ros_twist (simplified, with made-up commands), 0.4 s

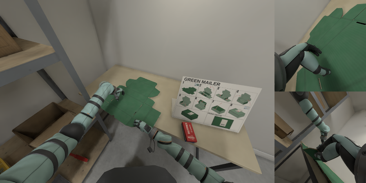R 408 -5 39, 53 62 -57, 37 44 82, 0, tips 13 29 103, 17 38 104, 6 40 103. L 639 105 47, 0 0 -100, -85 53 0, 60, tips 13 -3 104, 18 -75 105, 3 -76 105. Base. Head -3 39. Camera 133 -5 612, 71 -4 -71, -5 -100 0

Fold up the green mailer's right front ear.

right_twist: {linear: {x: 0.000, y: 0.000, z: 0.000}, angular: {x: 0.00, y: 0.00, z: 0.00}}
right_gripper: {position: 0.000}
right_thumb: {thumb_x: 0.004, thumb_y: 0.003, thumb_z: -0.002}
right_index: {index_x: 0.000, index_y: 0.000, index_z: 0.000}
right_middle: {middle_x: 0.000, middle_y: 0.000, middle_z: 0.000}
left_twist: {linear: {x: 0.001, y: 0.002, z: -0.002}, angular: {x: 0.00, y: 0.00, z: 0.00}}
left_gripper: {position: 0.060}
left_thumb: {thumb_x: 0.000, thumb_y: 0.000, thumb_z: 0.000}
left_index: {index_x: 0.000, index_y: 0.000, index_z: 0.000}
left_middle: {middle_x: 0.000, middle_y: 0.000, middle_z: 0.000}
cmd_vel: {linear: {x: 0.000, y: 0.000}, angular: {z: 0.000}}
head: {pan: 0.00, tilt: 0.00}
